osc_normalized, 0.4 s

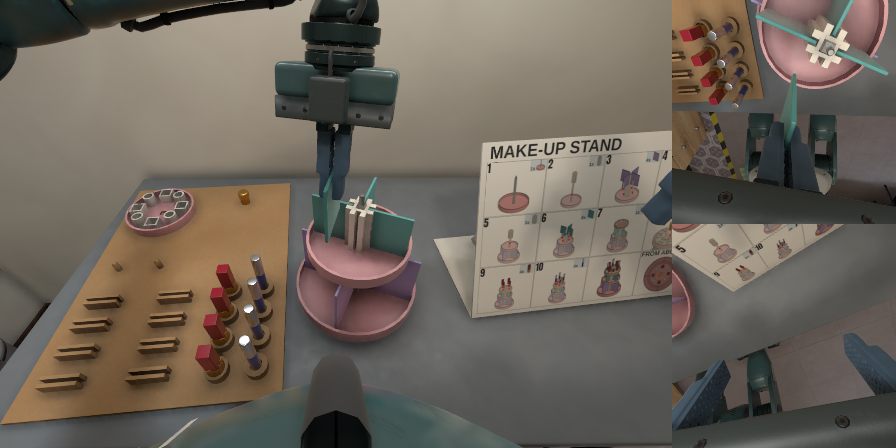R 302 -351 320, -1 -1 -100, -16 -99 1, 110. L 380 4 290, -25 6 -97, -23 -97 0, 3. Base. Camera 111 0 498, 71 0 -70, 0 -100 0

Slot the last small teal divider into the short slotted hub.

[0.000, 0.000, 0.000, 0.000, 0.000, 0.000, -1.00, 0.049, -0.110, -0.024, 0.002, 0.007, -0.187, 1.00, 0.000, 0.000, 0.000]
